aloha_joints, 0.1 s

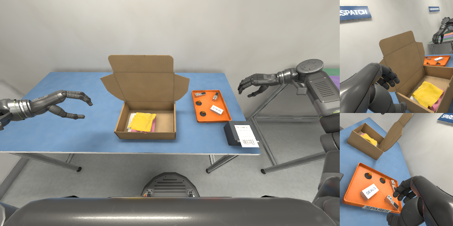R joints 57 57 -39 60 113 -83 -79, 527 -405 952, 15 21 -97, 31 92 25, 38, tips 15 20 124, 21 73 125, 4 73 125, -13 74 122, -28 76 109. L joints 76 103 -87 113 -19 40 117, 363 341 1021, 16 -56 -81, -74 47 -48, 44, tips 15 -17 124, 21 -76 125, 4 -76 125, -13 -76 122, -28 -78 110. Torso joints 297. Base. Head 0 52. Camera 83 0 1379, 59 0 -81, 0 -100 0
[1.331, 1.789, -1.518, 1.978, -0.339, 0.694, 2.036, 0.46, 0.015, -0.017, 0.124, 0.021, -0.076, 0.125, 0.004, -0.076, 0.125, -0.013, -0.076, 0.122, -0.028, -0.078, 0.110, 1.001, 0.999, -0.682, 1.048, 1.978, -1.446, -1.379, 0.39, 0.015, 0.020, 0.124, 0.021, 0.073, 0.125, 0.004, 0.073, 0.125, -0.013, 0.074, 0.122, -0.028, 0.076, 0.109, 0.297, 0.000, 0.000, 0.000, -0.001, 0.901]

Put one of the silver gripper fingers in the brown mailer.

[1.331, 1.789, -1.518, 1.978, -0.339, 0.695, 2.036, 0.46, 0.015, -0.017, 0.124, 0.021, -0.076, 0.125, 0.004, -0.076, 0.125, -0.012, -0.077, 0.121, -0.028, -0.078, 0.110, 1.034, 0.926, -0.723, 1.043, 1.890, -1.372, -1.281, 0.40, 0.015, 0.020, 0.124, 0.021, 0.073, 0.125, 0.004, 0.073, 0.125, -0.013, 0.074, 0.122, -0.028, 0.076, 0.109, 0.297, 0.000, 0.000, 0.000, -0.001, 0.901]
